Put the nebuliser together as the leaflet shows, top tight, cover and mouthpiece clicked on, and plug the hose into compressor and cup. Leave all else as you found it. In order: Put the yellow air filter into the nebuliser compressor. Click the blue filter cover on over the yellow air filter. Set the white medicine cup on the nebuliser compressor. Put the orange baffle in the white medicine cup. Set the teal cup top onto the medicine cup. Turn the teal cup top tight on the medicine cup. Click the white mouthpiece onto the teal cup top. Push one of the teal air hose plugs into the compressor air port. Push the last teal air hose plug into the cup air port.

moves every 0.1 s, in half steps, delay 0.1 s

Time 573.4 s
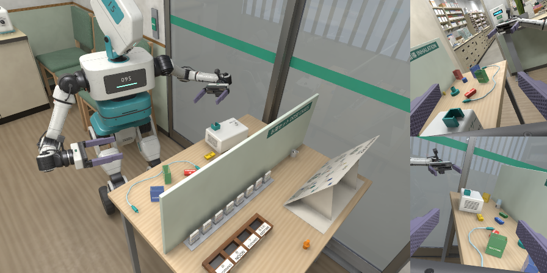C538 R419695475588507547547489413128e327723503 L510695573453507412416527547128e477702668

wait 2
L501500494501500502500
L501502487503502505500e510504493
L500502478506502508500e515510487
L500504471508502512500e519512482
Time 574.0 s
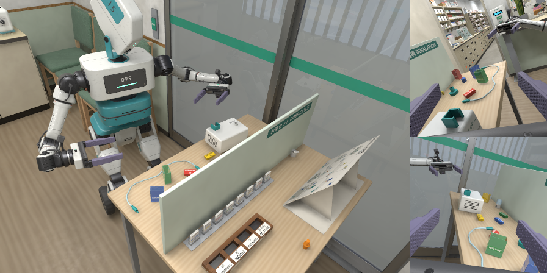C538 R419695475588507547547489412128e327723503 L510695571452507412416524548128e478703668

L499504462509504513500e526512478
L497502453513506515500e533512473
L494502448517506518500e536512468
L487500446520508518500e540510466
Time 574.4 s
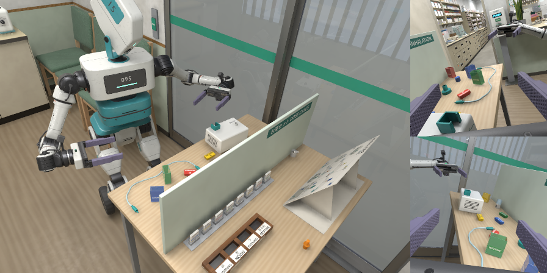C538 R419695475588507547547489412128e327723503 L510696562448509415416511552128e484705663

L476500444524510518500e542510462
L464500443528514517500e544508458
L452500448534516518500e546504454
L447502454537516516500e548498453
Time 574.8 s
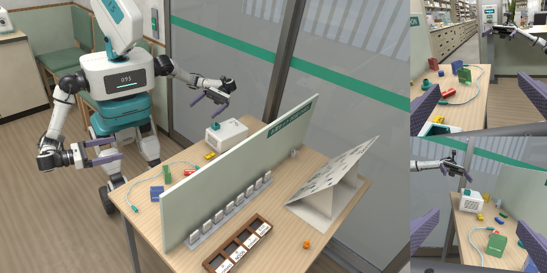C538 R419695475588507547547489412128e327723503 L504696550439517423421488560128e493707654

L443502459542514512500e548494450
L443504466546512507500e548488450
L446508474550508502500e548482450
L453514484552504498500e545478453
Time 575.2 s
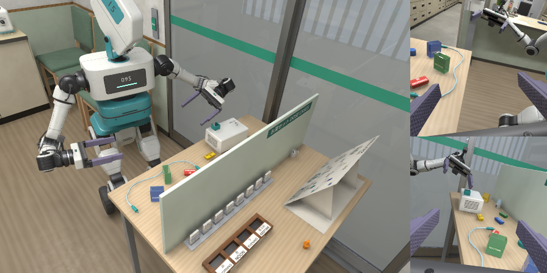C538 R419695475588507547547489412128e327723503 L493696542430532436429465561128e504706644

L457518493553500493500e542476455
L465520502551494487500e539470454
L476520507551488482500e537468458
L489520512549482479500e534466460
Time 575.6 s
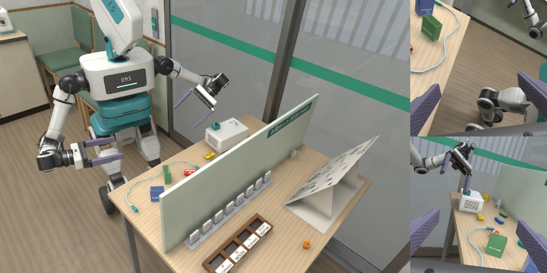C538 R419695475588507547547489412128e327723503 L483701540434561457425447540128e514700633

L502520513546476476500e531462464
L512518514540470473500e527460472
L521514517536466471500e525458476
L528508517531462471500e523458480
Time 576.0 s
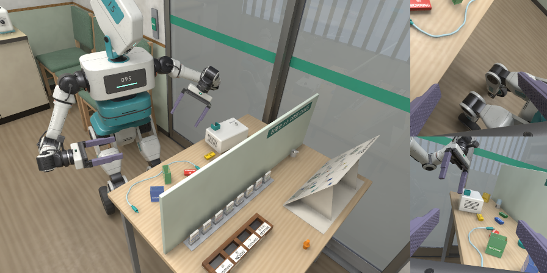C538 R419695475588507547547489412128e327723503 L483705543455584470411455506128e521692626

L535504515525458473500e519458485
L537500516520458472500e517460489
L540498516515458473500e513462491
L539494515510460476500e509466496
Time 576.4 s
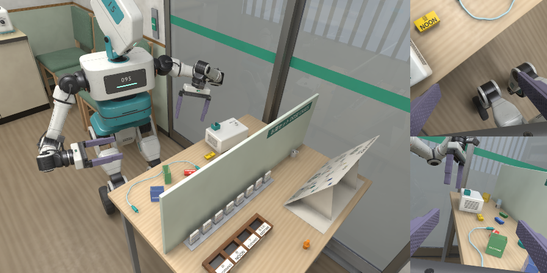C538 R419695475588507547547489412128e327723503 L491705547483596477407477471128e525682622

L538492513507462478500e508468497
L535490512503464479500e506472498
L531488513502468482500e507474503
L528490513500474486500e502476503
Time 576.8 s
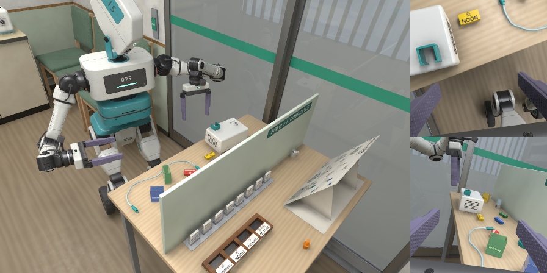C538 R419695475588507547547489412128e327723504 L499704550505598479417493445128e527675621

L523490509499478488500e503486501
L516492506499484491500e502490499
L511494505498490494500e500494500
L507498503499494496500e501496502
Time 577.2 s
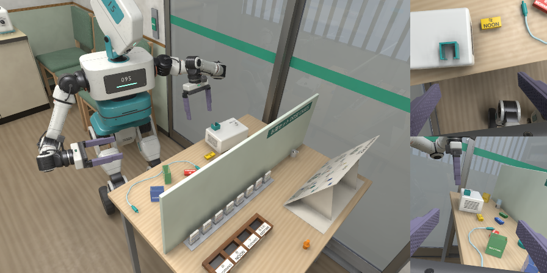C538 R419695475588507547547489413128e327723503 L504702552516597481426499433128e528672621

hold
hold
R502498499500502500496 L501502497500500500493
R507490488501510504500 L512504485500502500500e502496499
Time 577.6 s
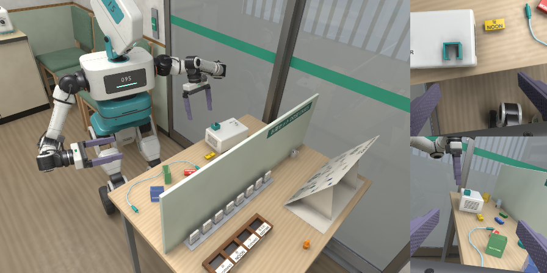C538 R419695475588507547547489412128e327723503 L504701552518596481427500432128e528671621

R513480477501522509486 L526508468499506498480e502490499
R521466464501536516500 L537512444496510498500e503492486
R525458452503546522476 L540520424496512498487e505504468
R530452444504552524500 L534528412496512498500
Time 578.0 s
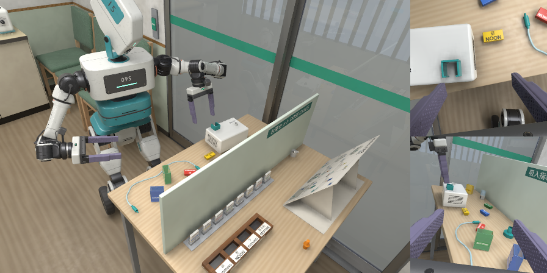C538 R422690469595515528529494405105e324721503 L510704543518596479424500435098e528670620

R530450441503556522490 L523534405495514496488
R527446440503556522500e493448447 L510538404495514496500
R523446441504556524490e513438433 L500538403493514497489
R522448439504558524500e535428423 L490540403493514497500
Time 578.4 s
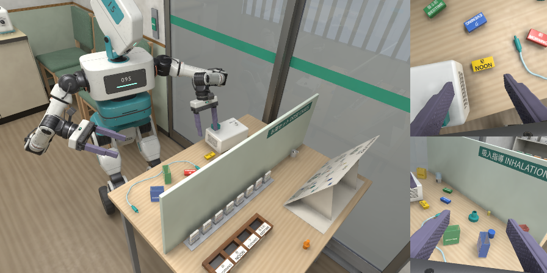C538 R428680458595530494495497400094e320712494 L515710525517595476418500442083e528675606

R520448440504558524489e562424420 L482542406495514496491
R518446442509558520500e588420423 L478542411495512496500
R517444443514558517490 L477538419494512499497
R517444447516556513500 L479530437494510499500
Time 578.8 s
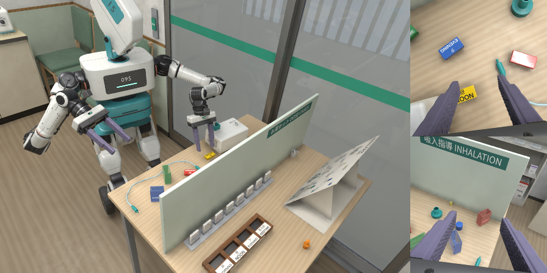C538 R433669445577547458454497411073e333695477 L512719505517594471413500451063e525680591

R517444450519556511490e591392460 L485520457
R516444453521556510500e575368471 L491510480497502499500
R516444453523558509490e565358485
R515444454523556509500e570360503 L499500498
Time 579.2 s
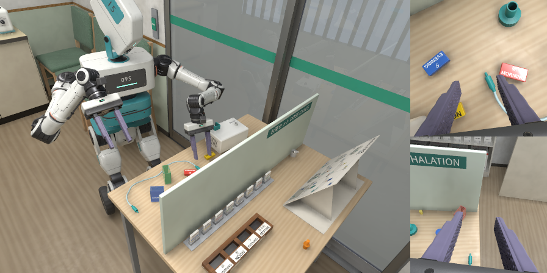C538 R437656433545563437418502443044e353671468 L509724496516594468411500455060e523683584

R514446457521554510491e572364521
R516452463519550507500e574380534
R515456468516544506496e573398547
R512464475513534505500e564416551
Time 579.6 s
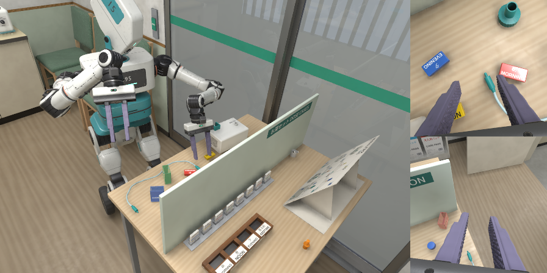C538 R439646425517574436403502476034e369642472 L509724495516593468411500455060e523683584

R509474482509526503500e555436550
R507484488506514501500e537462533
R505494494502504499500
hold
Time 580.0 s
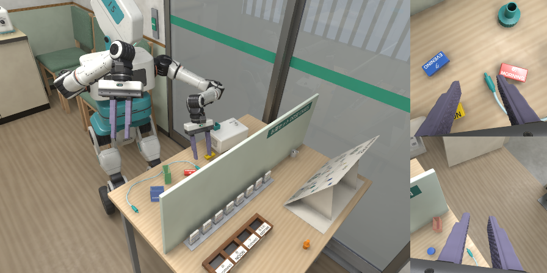C538 R441639420501580440400499497030e382628482 L509724495516593468411500455060e523683584

hold
hold
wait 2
R500494500e500492500 L500492500e500492500
R500480500e500478500 L500478500e500478500
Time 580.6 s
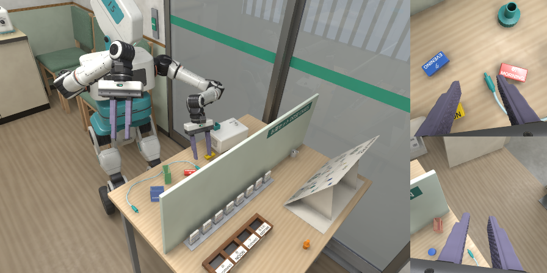C538 R441639420502580440400500497030e382628482 L509724495516593468411500455060e523683584

R501464502e501464502 L500464500e500466500
R501452502e503454505 L500454500e499458498
R500448500e506450508 L500448500e501454497
R500456500e503458505 L500456500e499460498
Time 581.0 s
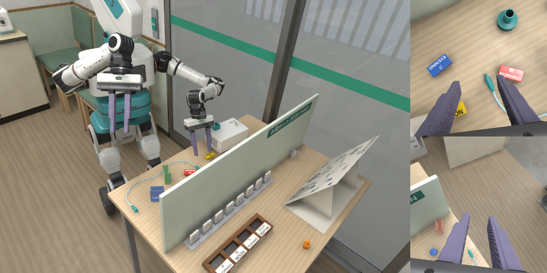C538 R441632420502580440400500497030e382621483 L509716495516593468411500455060e523676584

R500466500e501466497 L500466500e500466500
R500466500e499464498 L500466500e500464500
R500464500e499464498 L500466500e500464500
R500462500e500462500 L501464502e500462500
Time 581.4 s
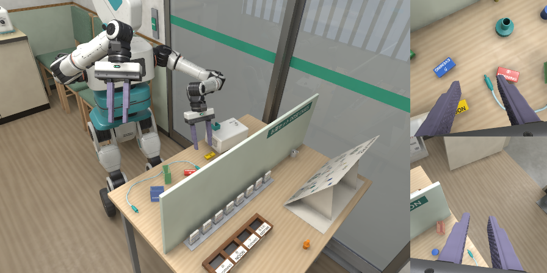C538 R441623420502580440400500497030e382612483 L509707495516593468411500455060e523668584

R500464500e500462500 L500462500e500462500
R500464500e500464500 L500462500e500464500
R500464500e502464499 L500464500e500464500
R500464500e502464499 L500464500e500464500
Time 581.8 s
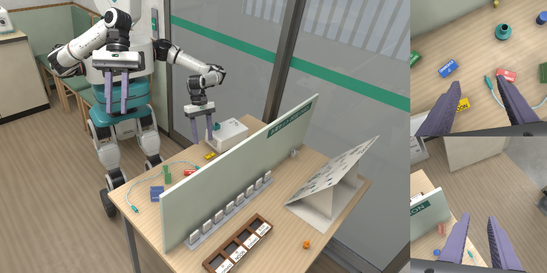C538 R441615420502580440400500497030e382604483 L509699495516593468411500455060e523659584

R500466500e499464498 L500466500e500464500
R500472500e497468495 L500470500e498466501
R500482500e494478492 L500482500e499474503
Re498492494
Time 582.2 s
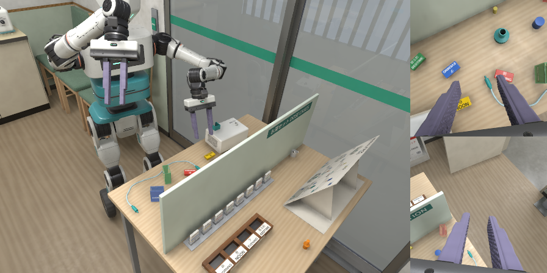C538 R441608420502580440400500497030e382596483 L509693495516593468411500455060e523652584

hold
hold
hold
hold
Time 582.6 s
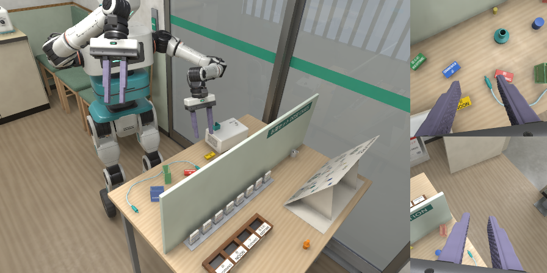C538 R441607420502580440400500497030e381595482 L509691495516593468411500455060e523650584

B500500503
B500500513
R500498500 B500500528
R504498502 L502500503 B500500544
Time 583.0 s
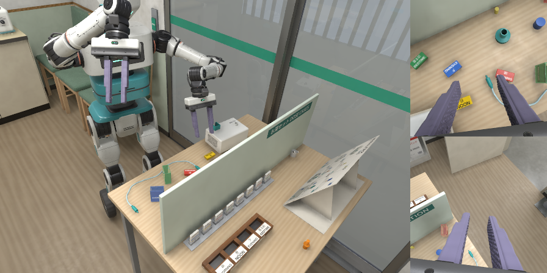C538 R444607421503580440400500495030e383595482 L510691497517593468412500453060e523650586

B500500556
R504500502 B500500564
B500500569
L501500502 B500500571
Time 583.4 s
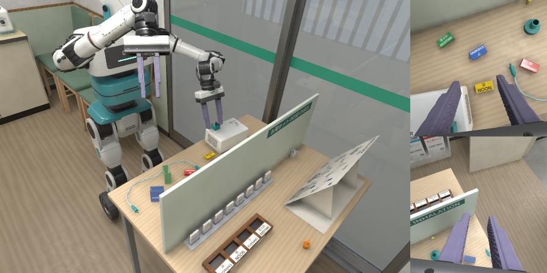C538 R470607431512580441402500480030e400595482 L523691517521593471420500440060e521650607

L501500502 B500500568
B500500561
B500500551
B500500538
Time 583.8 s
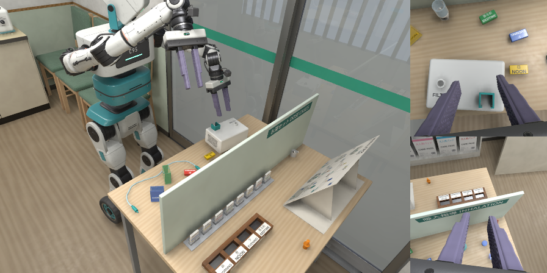C538 R500607450524580444408500460030e422595485 L535691545527593476434500425060e515650633

L499500496 B500500523
R497500496 B502500509
L499498496 B509500507
B522500516
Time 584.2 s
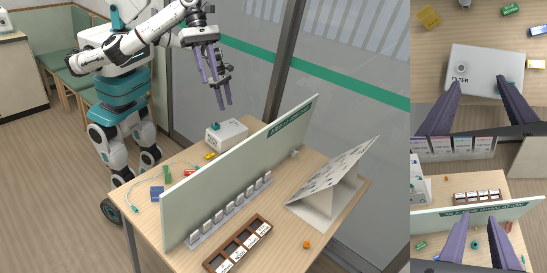C538 R511607459528580446412500453030e430595487 L538691556528593478440499420060e511650642

B537501528
L506506501 B549502537
R508504499 B556502543
B559502546
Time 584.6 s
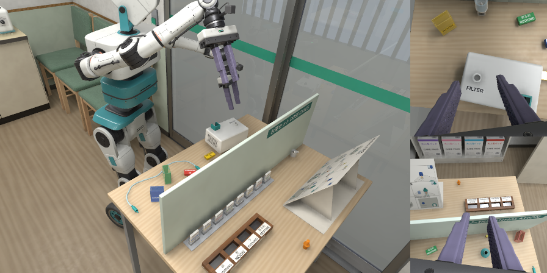C538 R532607460533580449416500446030e449595483 L552691559530593481446500416060e519650643

R500498502 B560503546
L500500502 B557503544
B549502539
B539501531
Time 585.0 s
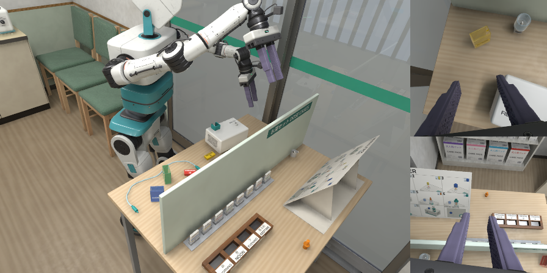C538 R572607468539580454424500435030e486595480 L577691569532593485458500409060e532650648

L496496500 B527500521
R494496499 B513500510
R494498497 L496498497
L496496497
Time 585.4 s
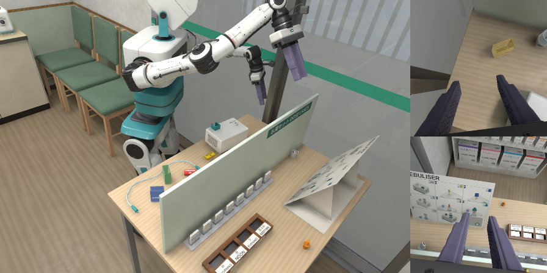C538 R590607475542580457428500430030e504595480 L589691575533594487465500406060e539650651

hold
hold
hold
hold
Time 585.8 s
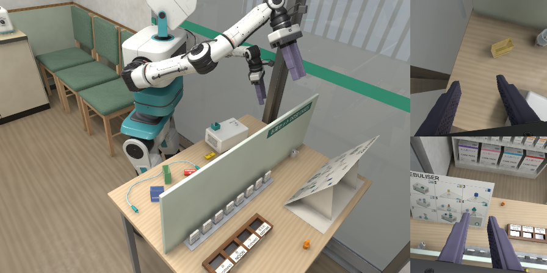C538 R589607474542580457428500430030e504595479 L588691575533593487465500406060e539650650

hold
hold
R488514496
R475528494e487518450
R457548488502498500500e475518426
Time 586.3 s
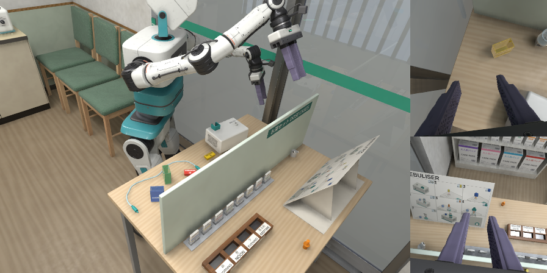C538 R589608474542580457428500430030e503596477 L589691575533593487465500406060e539650650

R443562486504498503500e456516413
R434574484e446510413
R429578486503498505500e439504420
R427580485e436502430
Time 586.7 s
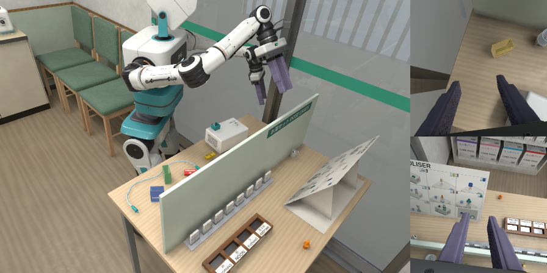C538 R579618472543580458429500430030e495600459 L589691575533593487465500406060e539650650

R430580484505498505500e441514437
R432582484
R434582482503498505500
R434582480503498505500
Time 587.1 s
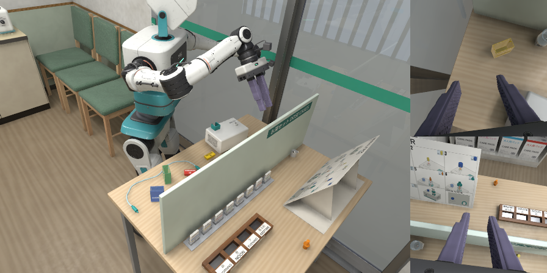C538 R562638468542582460430500428030e482604445 L589691575533593487465500406060e539650650

R436582479503500505500
R439584477503500505500
R441586477503498505500
R443586475503498505500
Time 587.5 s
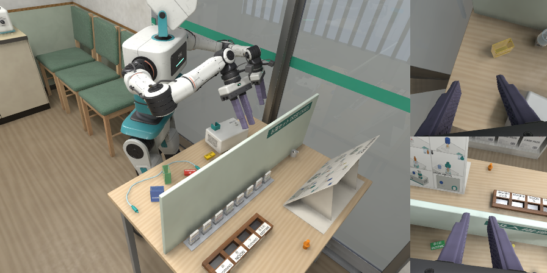C538 R548656463540583462431500428030e470613435 L589691575533593487465500406060e539650650

R445586474503498505500
R446586472e434532478
R448588472502498502500
R450588470504498503500
